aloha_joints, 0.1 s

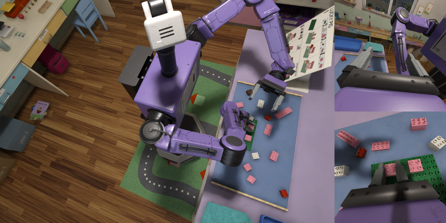R joints 92 -3 49 99 11 86 105, 482 40 39, 74 -1 -67, -1 -100 0, 30. L joints 129 38 27 106 64 -77 76, 443 57 321, -21 -98 -7, -98 20 10, 94. Torso joints 788. Base. Camera 258 -362 1077, -24 30 -92, 92 36 -13
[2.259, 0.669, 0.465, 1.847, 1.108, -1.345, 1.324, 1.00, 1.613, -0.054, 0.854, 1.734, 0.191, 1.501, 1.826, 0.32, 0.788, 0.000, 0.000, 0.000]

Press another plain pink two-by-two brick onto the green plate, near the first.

[2.256, 0.668, 0.467, 1.840, 1.110, -1.350, 1.331, 1.00, 1.607, -0.052, 0.851, 1.730, 0.193, 1.487, 1.822, 0.00, 0.787, 0.000, 0.000, 0.000]
